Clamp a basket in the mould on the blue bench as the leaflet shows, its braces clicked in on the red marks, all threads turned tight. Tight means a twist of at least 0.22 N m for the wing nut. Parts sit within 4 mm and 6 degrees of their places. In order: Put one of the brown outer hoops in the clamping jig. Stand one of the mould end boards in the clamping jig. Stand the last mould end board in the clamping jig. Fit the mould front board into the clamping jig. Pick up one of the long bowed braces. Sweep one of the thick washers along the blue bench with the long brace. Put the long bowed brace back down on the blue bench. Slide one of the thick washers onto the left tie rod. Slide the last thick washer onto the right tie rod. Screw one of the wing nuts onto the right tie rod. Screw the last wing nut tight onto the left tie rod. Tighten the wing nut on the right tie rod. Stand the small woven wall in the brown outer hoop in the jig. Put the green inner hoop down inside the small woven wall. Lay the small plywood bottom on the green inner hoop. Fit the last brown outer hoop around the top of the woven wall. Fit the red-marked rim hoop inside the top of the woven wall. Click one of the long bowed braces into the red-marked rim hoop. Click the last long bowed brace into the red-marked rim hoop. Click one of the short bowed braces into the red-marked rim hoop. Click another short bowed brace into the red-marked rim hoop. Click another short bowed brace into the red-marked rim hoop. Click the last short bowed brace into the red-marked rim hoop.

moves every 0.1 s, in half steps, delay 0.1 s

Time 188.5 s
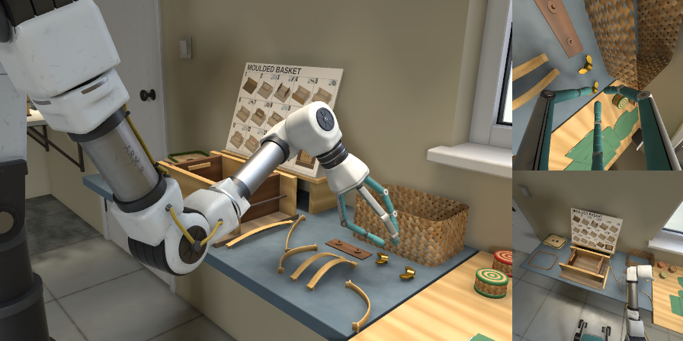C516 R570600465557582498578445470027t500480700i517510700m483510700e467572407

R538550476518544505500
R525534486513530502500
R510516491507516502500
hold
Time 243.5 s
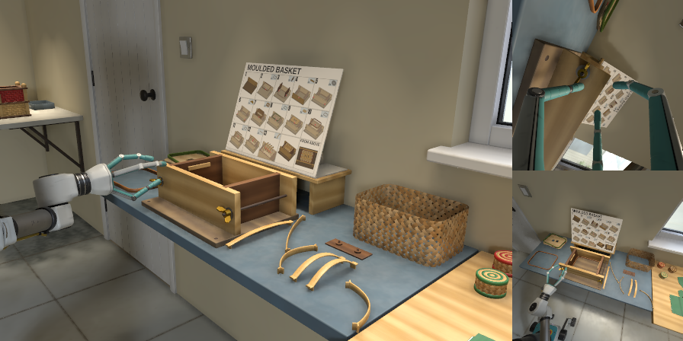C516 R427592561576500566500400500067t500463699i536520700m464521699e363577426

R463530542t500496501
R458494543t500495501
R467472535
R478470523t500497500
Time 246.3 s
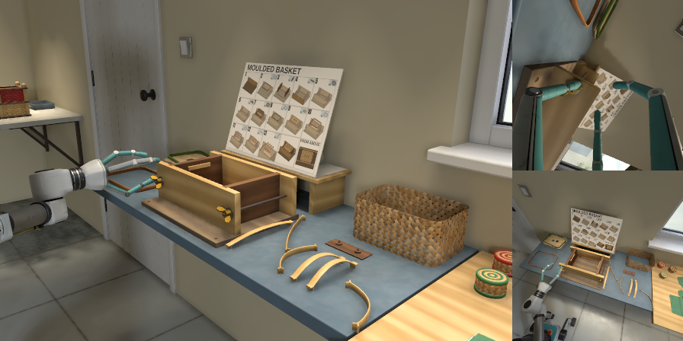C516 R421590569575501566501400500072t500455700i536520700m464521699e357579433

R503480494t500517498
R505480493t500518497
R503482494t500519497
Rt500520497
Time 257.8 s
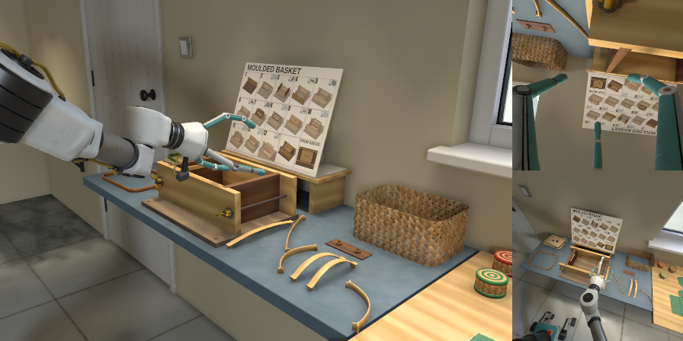C516 R495568517570540559450468581134t500426699i564537700m437537700e422513391

R550490492439488526500e542472543
R540492485439486531500e538494547
R534494477439484537500e537514558
R527500470443488544500
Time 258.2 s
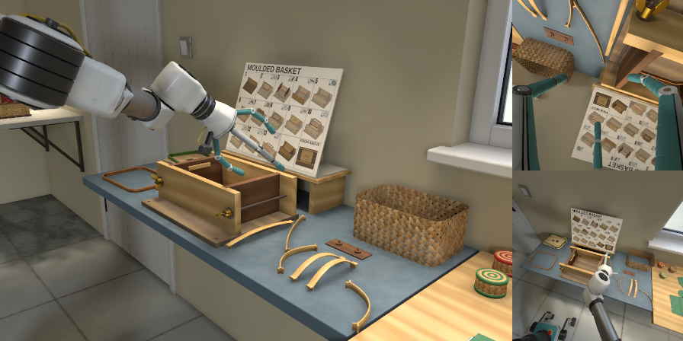C516 R505569514560567544449490585134t500426699i564537700m437537700e430506398

R524508467448494550500
R514510477463498539500
hold
R497500494491500508500
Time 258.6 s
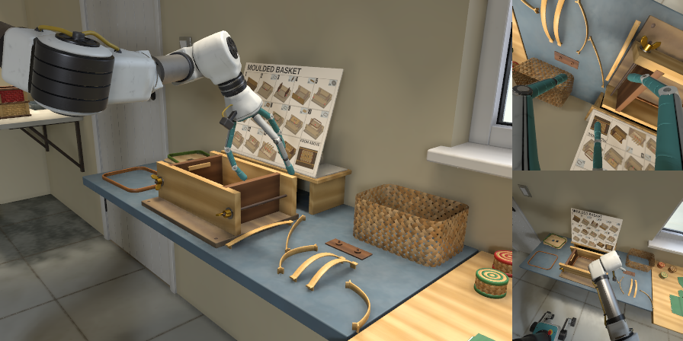C516 R509572507538590523445502583134t500426699i564537700m437537700e436511411

hold
hold
hold
hold
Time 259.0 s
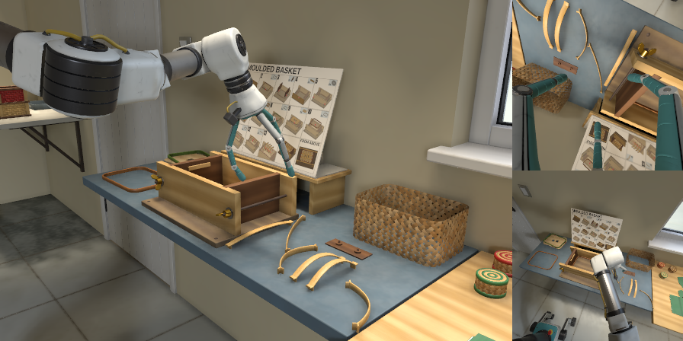C516 R509572507534592519445503583134t500426699i564537700m436537700e437512414

hold
R497494500
R497494500
hold
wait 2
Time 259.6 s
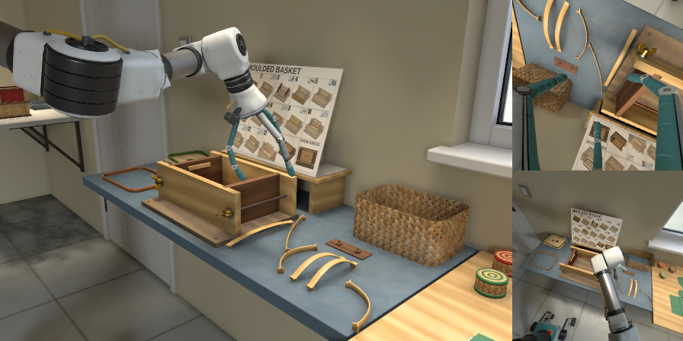C516 R509572507534592519445503583134t500426699i564537700m436537700e437512414

B501499500
B505493500
B513484500
B521474500
B527465500
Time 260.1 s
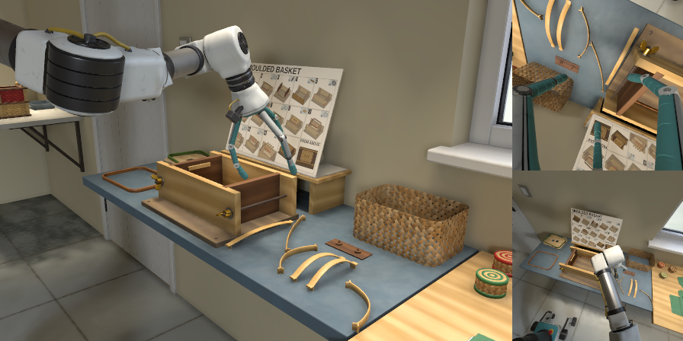C516 R510571507535592519445504583134t500426699i564537700m436537700e441512414

R507504493501500501500 B533458500
R502500493 B537453500
B540450500
B541449501
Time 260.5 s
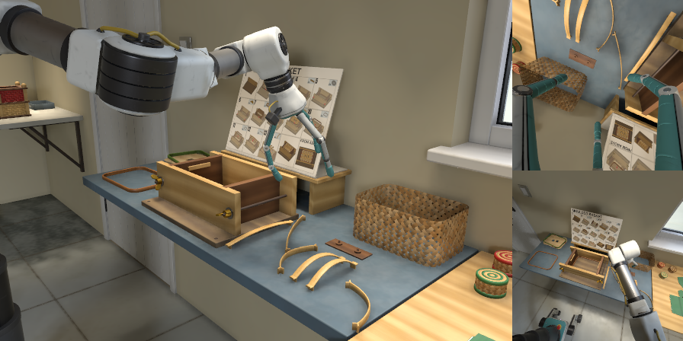C516 R534572504534592519445503583134t500426699i564537700m436537700e462512411

B541450500
B539452500
B536455500
B532461500
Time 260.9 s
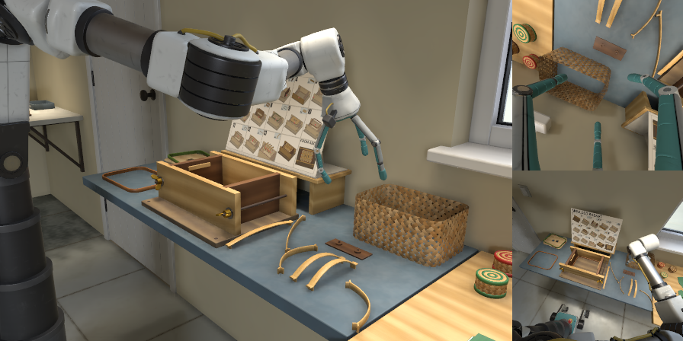C516 R562572502534592520445502583134t500426699i564537700m436537700e490512409

B526468500
B519477500
B511486501
hold
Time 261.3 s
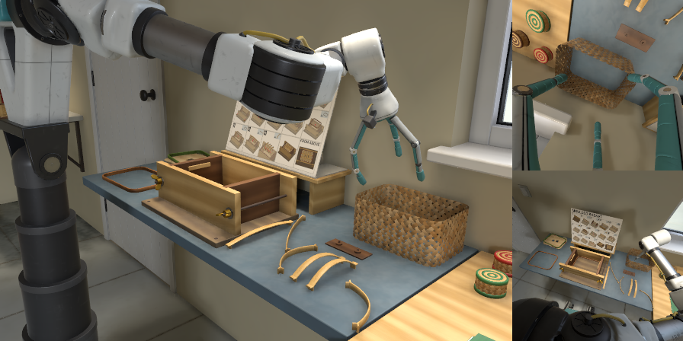C516 R581572501534592520445502583134t500426699i564537700m436537700e508512408

hold
hold
hold
hold
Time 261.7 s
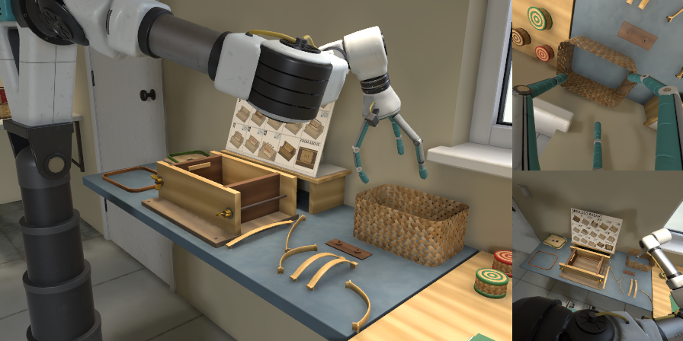C516 R581572502534592520445503583134t500426699i564537700m436537700e510512409

hold
hold
hold
hold
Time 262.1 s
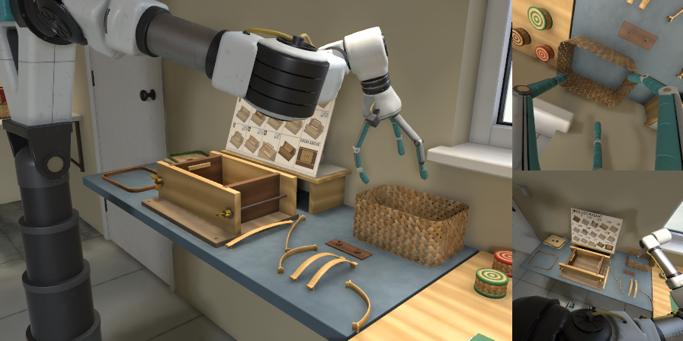C516 R581572501534592520445503583134t500426699i564537700m436537700e510512408

hold
R530524497484494515500
R560550497469490528500
R574564501462486535500
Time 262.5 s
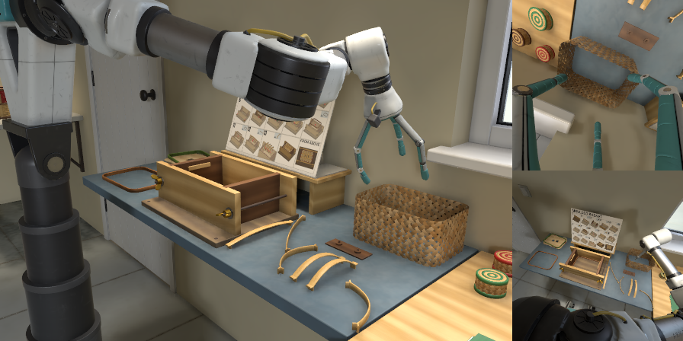C516 R583573501533593518444504583134t500426699i564537700m437537700e510513410

R566560505464486535500
R555550501467486530500
R538534498476490522500
R520518498484494512500
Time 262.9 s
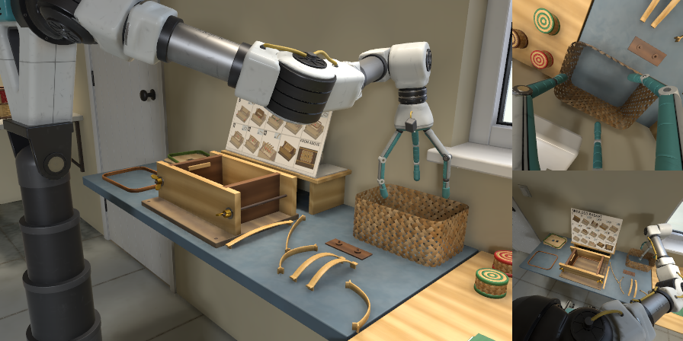C516 R594584499511599500436507577134t500426699i564537700m436537700e516517438

R506504497493498504500
hold
hold
hold
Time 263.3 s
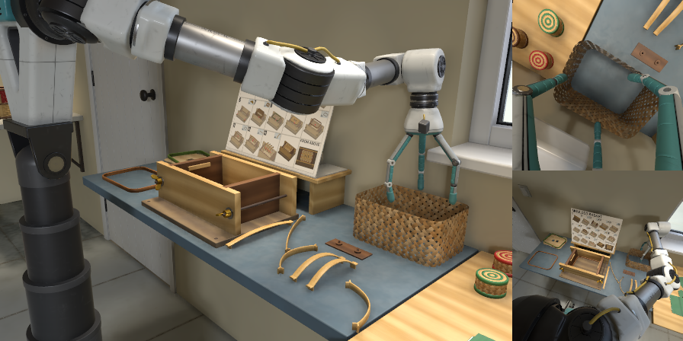C516 R596587499505600494434508574134t500426699i564537700m436537700e517516449

hold
R496500498
R493516495
R493536493
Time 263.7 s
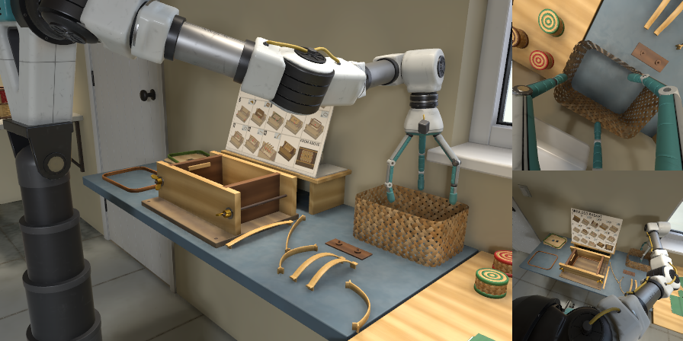C516 R596587499506600494434509574134t500426699i564537700m436537700e517516448

R493548493
R494548497
R494532500
hold
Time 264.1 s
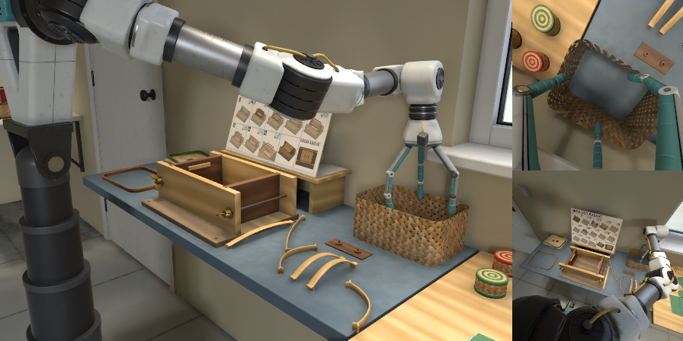C516 R596594498506600494434508575134t500426699i564537700m436537700e516519448

hold
hold
hold
Rt500494500i505503499m495503499
Rt500491500i508505499m491505499
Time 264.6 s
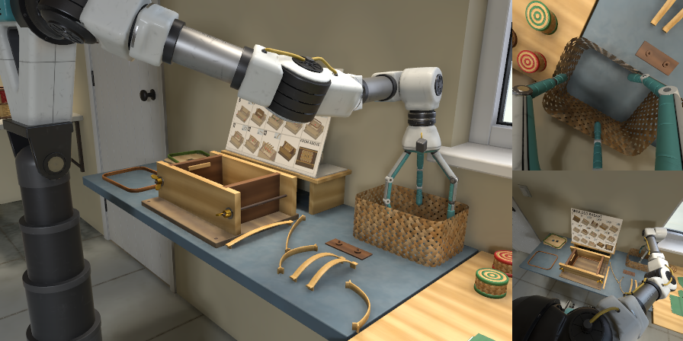C516 R596597498506600494434509575134t500426699i564537700m436537700e516520449

Rt500492500m492504500
Ri508503500m492504500
Rt500495499i509504499m492504499
Rt500494499i509504498m491504498
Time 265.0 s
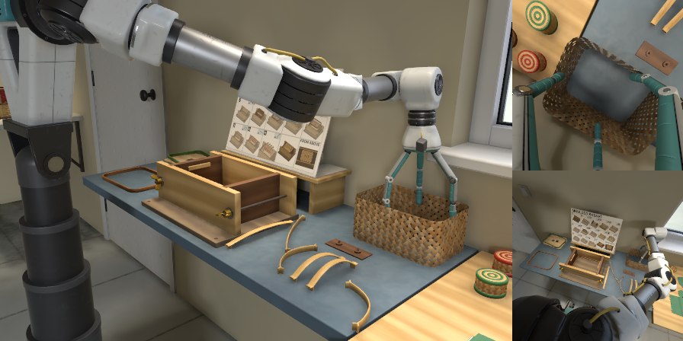C516 R596597498506600494434508575143t500421700i567539701m433539701e516520449

Rt500493499i510504498m490504498
Ri511504497m489504497
Rt500492499i512505497m489505497
Rt500492498i512505496m488505496
Rt500492498i513506496m487506496
Rt500491497i514506495m486506495
Ri515507495m485507495
Ri516507495m484507495
R494494500t500490498i517508495m482508495
R485472498t500489497i518508494
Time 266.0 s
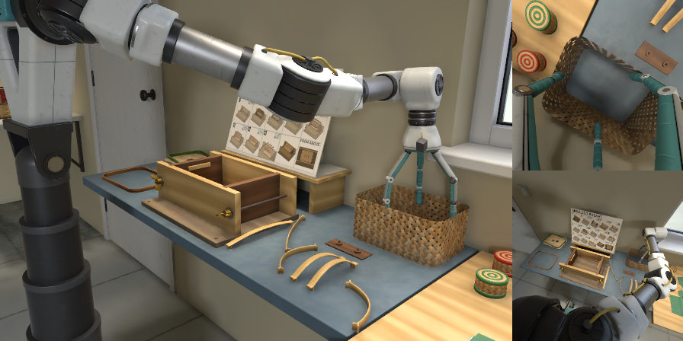C516 R596597498505600494434508575144t500419700i567539701m433539701e516520449

R469444496i519509494m481509494
R448420482i520508493m481508493
R429406464i520507493m480507493
R419402452501500501500t500495499i521507493m479506493
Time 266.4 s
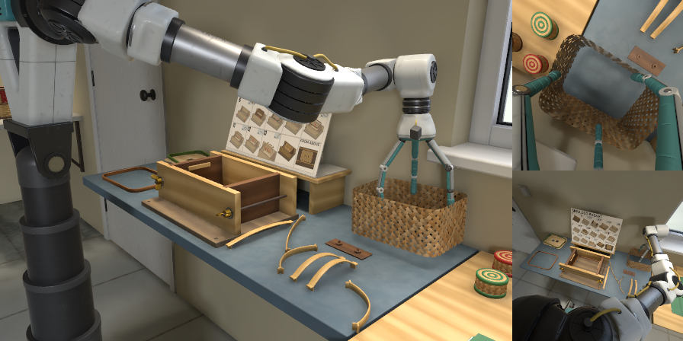C516 R591588497506600494434509575151t500413698i568542700m432542700e516519442

R415400448t500497500i522506494m478506494
R412400448503500503500t500498500i523506494m477506494e489454396
R412398448t500499500i524506493
R412398448t500499500m476505493
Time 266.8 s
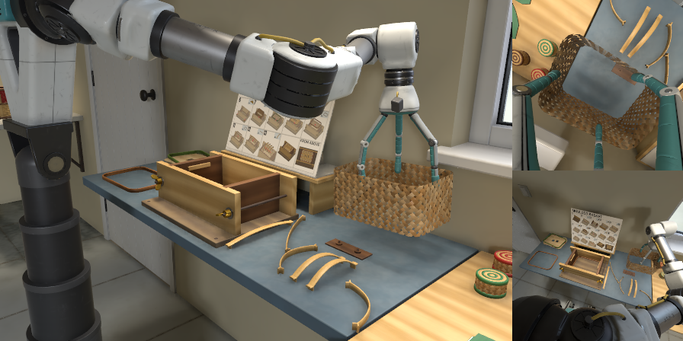C516 R577572488506600495434508575152t500412699i568543700m432543700e515514423

R417404451501500504500t500501500i525505493m475505493
R439432466i526505492m474504492
Rt500502500i527505492m473504492
Rt500503501i528504492
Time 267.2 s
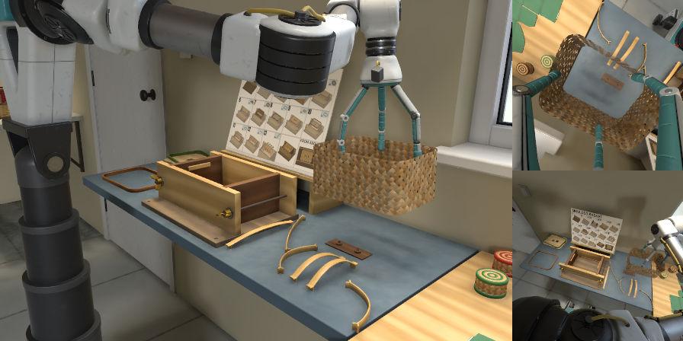C516 R565558481506600495434507575152t500413699i568543700m432543700e512504409

Rm472504492
Ri529504491m471504491
Rt500501500i530504491m470503491
Ri531504491 B500502500
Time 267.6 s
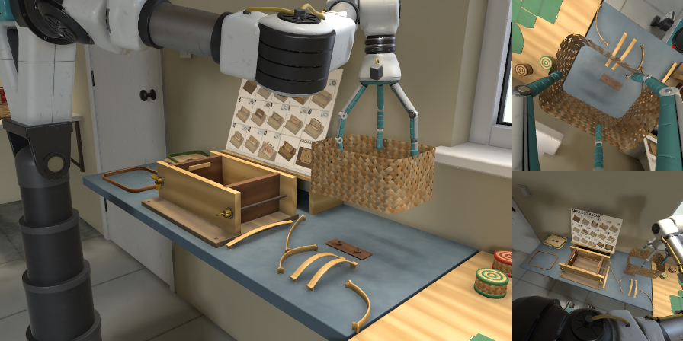C516 R564557481504600495434506575150t500416700i568543700m432543700e512503408

R497496500m469503491 B500508500
Ri532504490m468503490 B499518500
Ri533504490m467503490 B499528500
Ri534504489m467504489 B499538501
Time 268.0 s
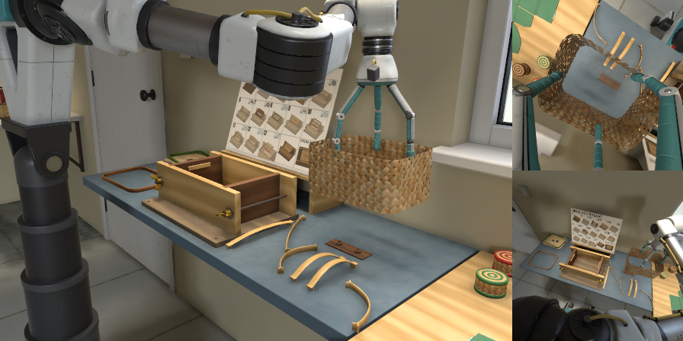C516 R562558482504600496434506575149t500417700i568542700m432542700e509503410

Ri535504489m466504489 B499546501
Ri536504489m465504489 B498553501
Rm464504488 B498559501
Ri537505488m463505488 B498563501
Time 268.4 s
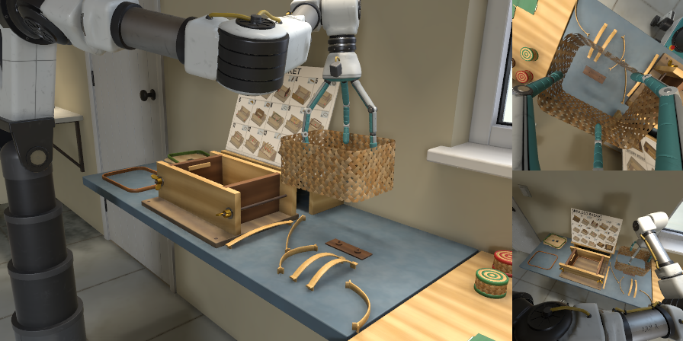C516 R545557498504600495434506574148t500417700i568541700m432541700e496504423

Ri538505488 B498566500
Ri539506487m462506487 B497569500
Ri540506487 B497570501
Ri540506486m461506486 B497570501
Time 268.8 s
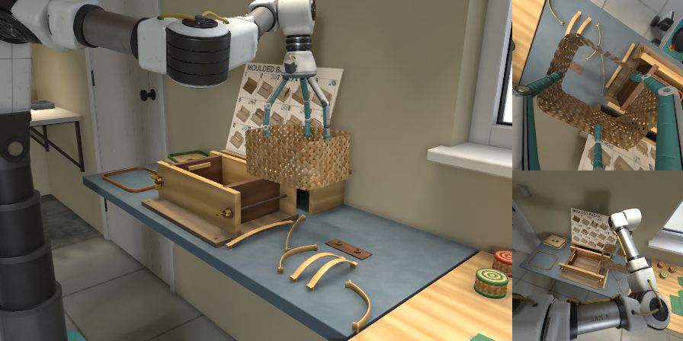C516 R523557516504600495433506574148t500417700i568540701m432540700e474504442

Ri541507486m460506486 B498568501
Ri542507485m459507486 B498565501
Ri543507484m459507485 B498560501
Rm458507485 B498554501
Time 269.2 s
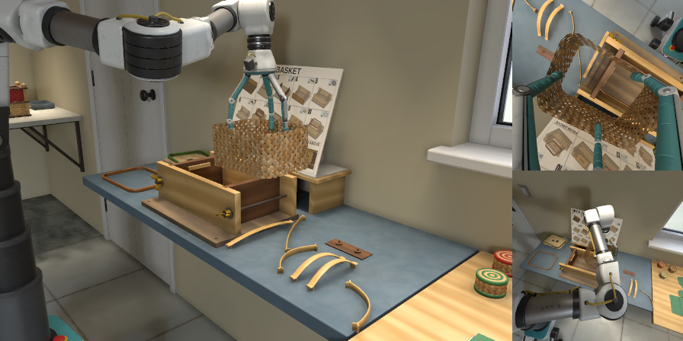C516 R501557536504600495433507574148t500417700i568541701m432541700e452503461

Ri544507484 B498547501
Ri545508483m457508484 B499540500
Ri546508483m456508484 B499531500
Ri546508482m455508483 B499522500
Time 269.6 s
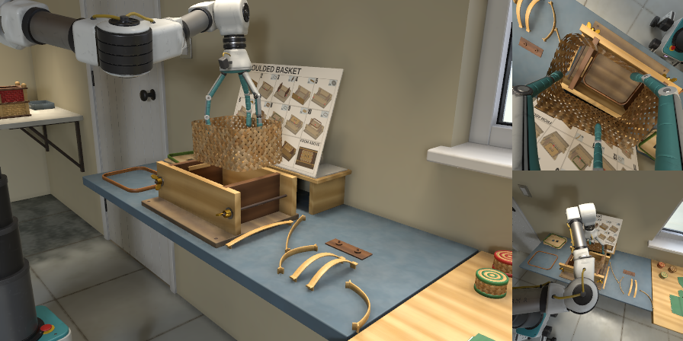C516 R488557548504600495433507574148t500417700i568541701m432541700e436503474

Ri547508482 B499512501
Ri547508481m454508482
Ri548508481
Rm453508482
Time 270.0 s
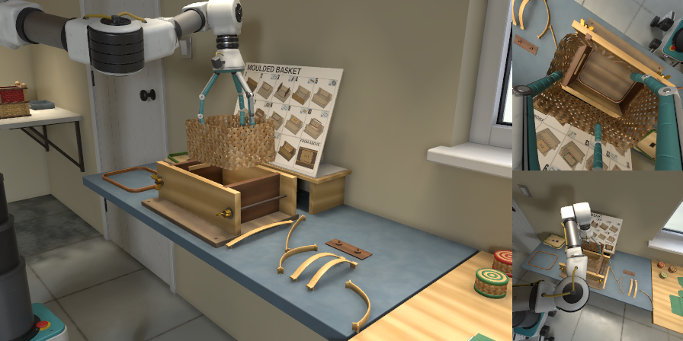C516 R483557552504600495433506574148t500417700i568540701m432540700e432503478

hold
Rm453509481
hold
Rm453508481
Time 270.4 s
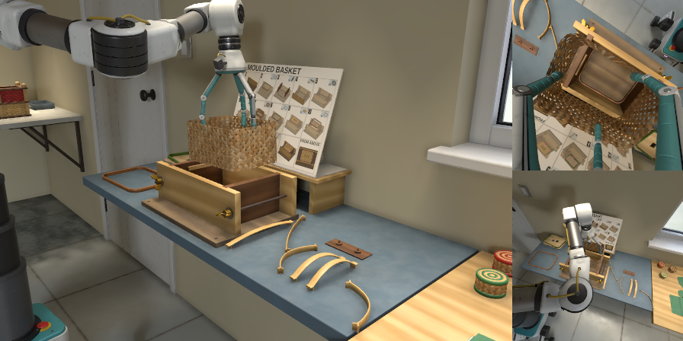C516 R484557551504600496433506574148t500417700i568540700m432541700e432503478

Rm452508481
Ri549508481
hold
Ri549507481
hold
R494498500
R480510502501502501500m452508481
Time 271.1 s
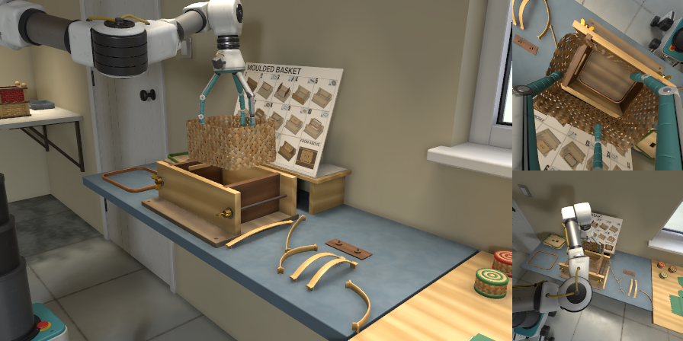C516 R483557551504600495433506574147t500417700i568540701m432540700e432503479

R464524505504502504500
R464524505
hold
Rm451507481
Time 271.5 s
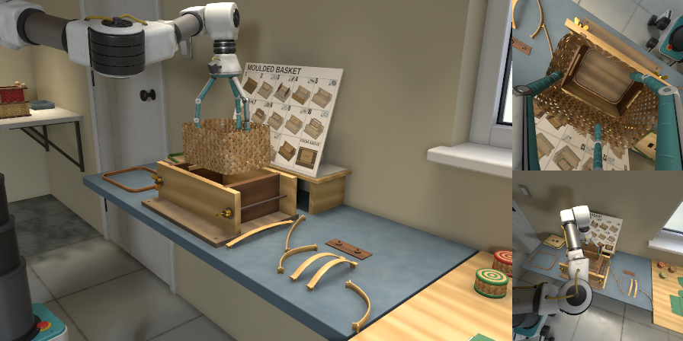C516 R480561552503600497434504575147t500417700i568539701m432540700e431503476

hold
hold
R496526501501500501500
R494558503
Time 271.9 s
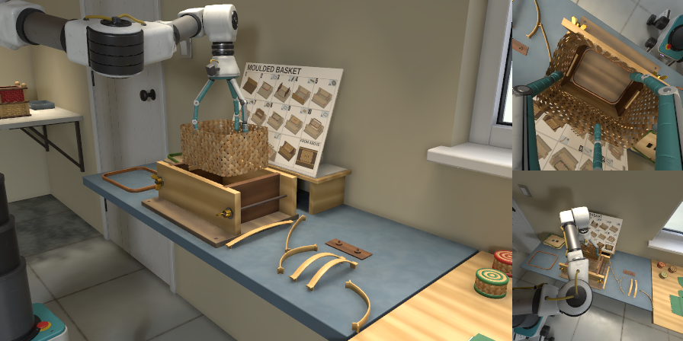C516 R479561552502600497434504575147t500417700i568539701m432540700e431503476

R493586504501502504500
R496594504500500506500
R499598501497500505500
R504596496494500505500i549506481
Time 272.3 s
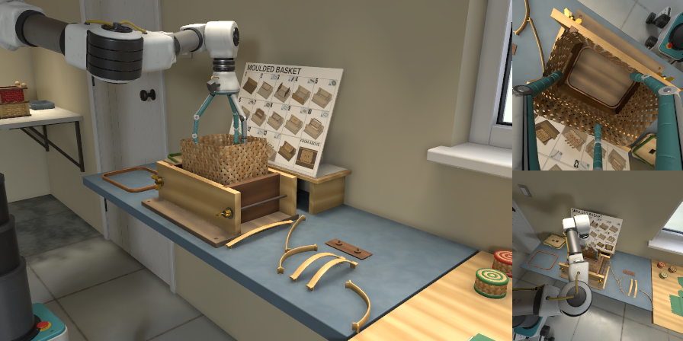C516 R478573553500600498434501575148t500417700i568540700m432541700e430507476

R508574491i549506481m451505481
R511552485t500492498
Rt500491498m450504481
Rt500490497
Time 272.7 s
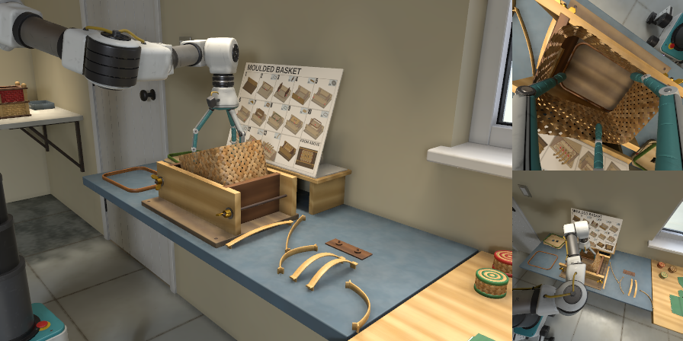C516 R477581555499600497433501574144t500423701i568540701m433542701e430511478

Rt500489497i549505481
R512532484t500488496m449502480
R512522484t500486496
R511506482496504501500t500485496m448501480
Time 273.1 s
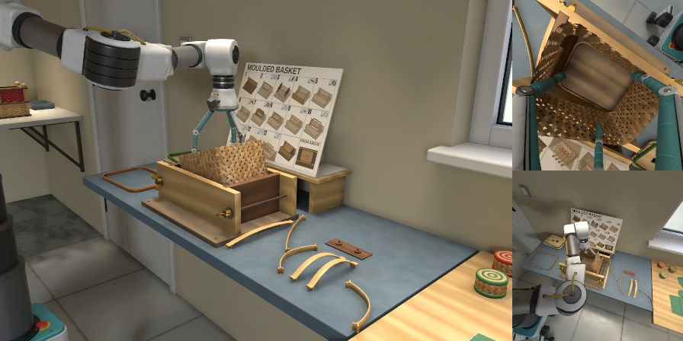C516 R477582555499600498433501574144t500423701i569540701m433542701e430511478

R512490481t500484495i549505480
R512472481497504500500t500484495
R512456481497504497500t500484495i550505480m448501479
R508448482t500485495
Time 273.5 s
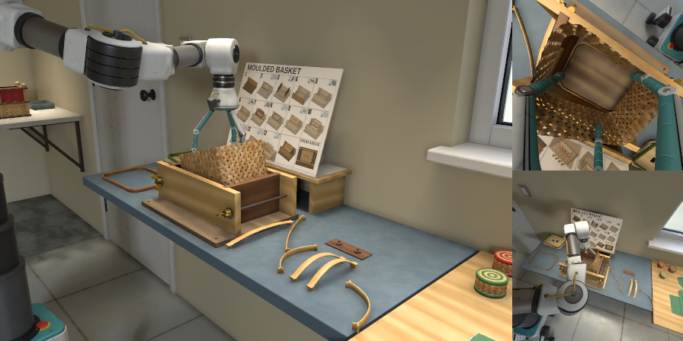C516 R477581555499600498433501574146t500420700i568540701m432542701e430510477

R502448487499504496500m448500479
R500444492m449501479
R496442496t500493498
R495438497500502494500t500495499
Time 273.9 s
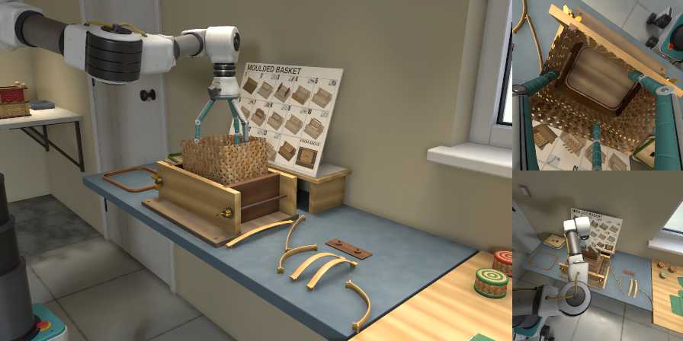C516 R478574553500600498433502574150t500411698i566537702m430538701e430507476

R494448500t500496499m451505479
R494466500t500498500
Rt500500501m452508480
Rt500501501i551510479m452509480
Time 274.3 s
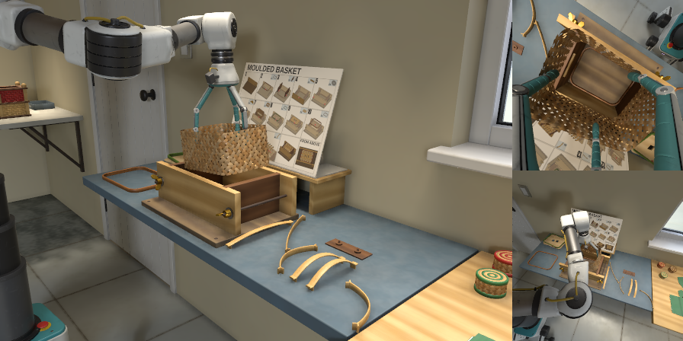C516 R478566552502600498434503575149t500410697i566536702m430535702e430504475

Rt500502501
R496496501t500507502i515503495m488503496
Rt500515503i495497499m508497500
Rt500520503i484491501m519492501
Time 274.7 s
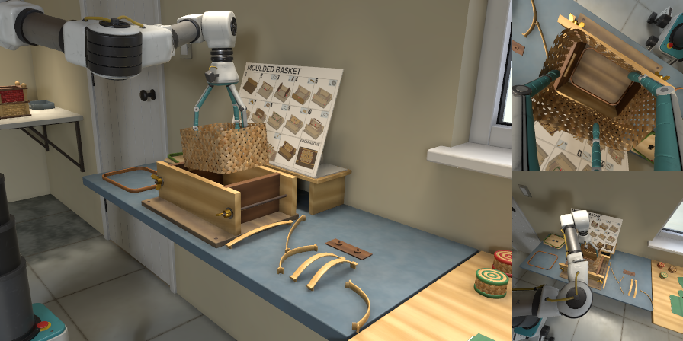C516 R478565552503600498434503575149t500412699i566537702m430536702e430504475

Rt500499499i510506497m493507497
R496498501t500491498i512509498m489509498
Ri514509497
Rm496502499
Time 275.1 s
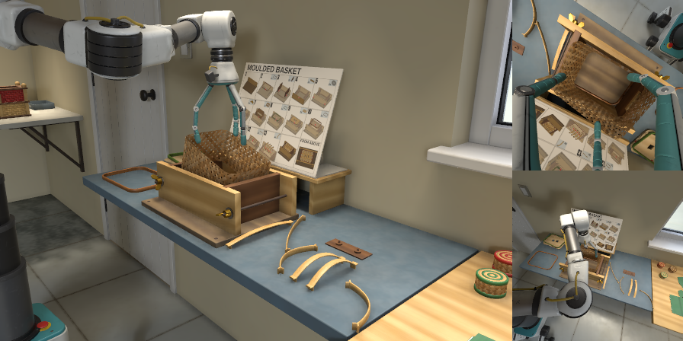C516 R478565553503600498434503575146t500420700i569539700m432540700e430504475

hold
hold
R505506493511500509500t500505500i495497500m505497500
R514514485520500520500
R521522479530500527500t500505500i495497500m505497500
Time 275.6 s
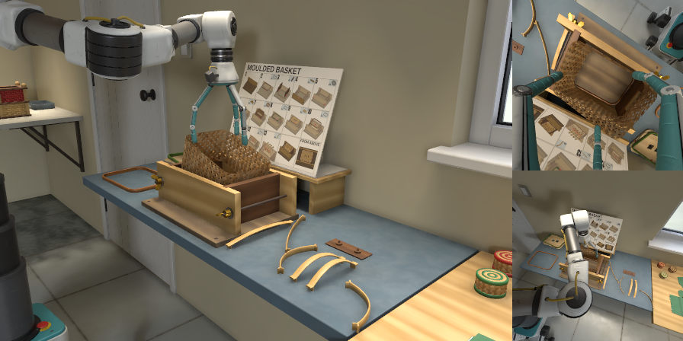C516 R478565553502600498434503575153t500417699i572541699m428541699e430504475

R523526477530500527500t500505500i496498500m504498500
R518536484524500521500t500512501i484491502m516491502
R510544491516500512500t500502500i498499500m502499500
R502550496508500506500t500499500
